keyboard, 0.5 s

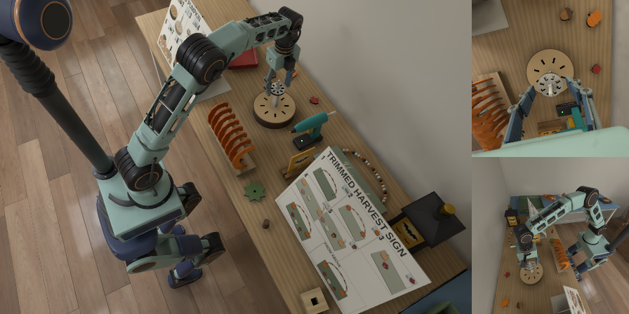R 158 902 807, 1 100 0, 87 -1 49, 76. Base. Camera 1061, 0 87 49, 100 0 0

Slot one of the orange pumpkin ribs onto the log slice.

> a27 r62 s10 q10 x7
